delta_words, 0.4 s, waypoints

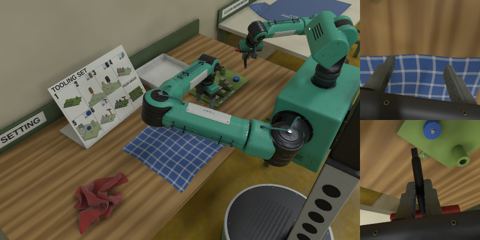R 334 873 1382, -7 90 42, -99 0 -14, 13. L 105 911 1059, -1 100 1, 64 1 -77, 73. Base. Camera 1023, 0 69 72, 100 1 0

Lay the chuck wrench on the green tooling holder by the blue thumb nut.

R left 56 up 12 away 21 tipaway 19 ccw 24 tipleft 7 close 13 L right 0 tipaway 0 B500500500
